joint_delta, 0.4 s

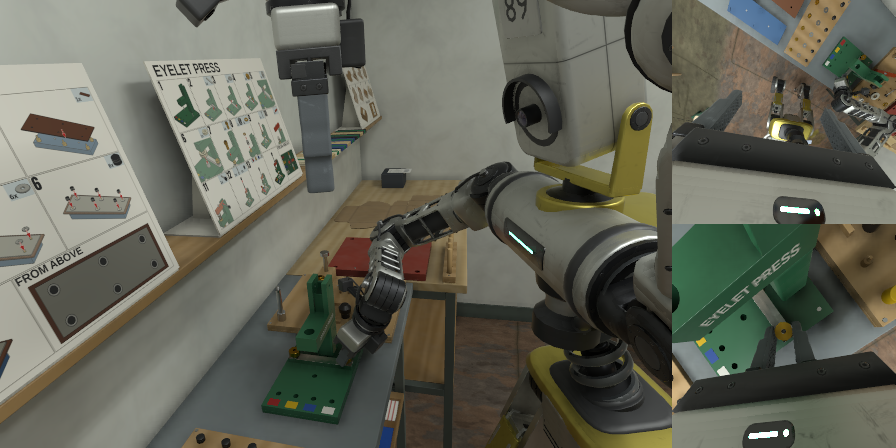R joints 49 41 -77 129 31 -112 118, 363 -192 867, 36 -34 -87, -68 -74 1, 23. L joints 161 18 -131 70 -27 109 -143, 376 147 1347, 0 0 -100, 0 -100 0, 110. Torso joints 426. Base. Camera 369 530 1429, -1 -94 -35, -100 4 -8

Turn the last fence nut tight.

R559469455456573468657477 L500499500499501501500500 B500500500
